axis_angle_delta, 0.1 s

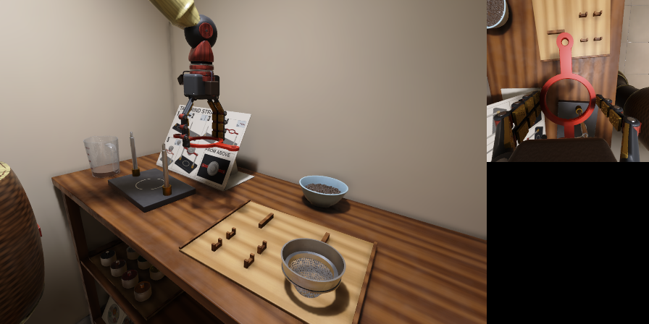R 561 -259 216, -1 -1 -100, -100 0 1, 113. Base. Camera 80 -757 384, 76 56 -32, 60 -80 3

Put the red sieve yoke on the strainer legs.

position: -0.7 5.2 1.3; rotation: 0.47 0.12 -0.88 1.1; gripper: 10.3
base: 0.0 0.0 0.0
